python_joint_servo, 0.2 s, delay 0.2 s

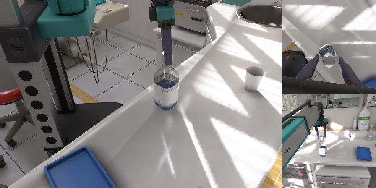R joints 53 103 162 2 -97 129, 468 -550 205, 9 -6 -99, -5 -100 6, 66. Torso joints 686. Camera 364 -1238 596, 1 79 -62, 100 -5 -4
arm.servo_j([0.933, 1.801, 0.162, 0.033, -1.701, 2.258])
arm.gripper.move(0.066)
torso.move(0.686)

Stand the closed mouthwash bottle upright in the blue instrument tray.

arm.servo_j([0.968, 1.797, 0.107, 0.123, -1.499, 2.592])
arm.gripper.move(0.058)
